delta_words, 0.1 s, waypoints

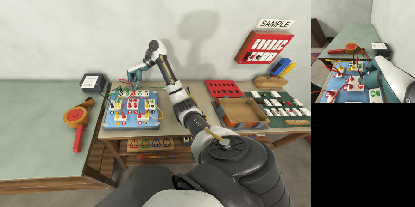R -96 429 464, -10 83 -55, -97 4 24, 0, tips 15 37 125, 16 54 126, 7 44 65, -10 42 59, -22 41 53. Base. Head -38 46. Camera 578, 4 77 64, 100 -5 0

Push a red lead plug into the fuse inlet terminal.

R left 11 down 20 near 1 tipnear 3 ccw 2 tipleft 2t501509497i501492497m500500500r500499500l501500501 B500500500 E501500
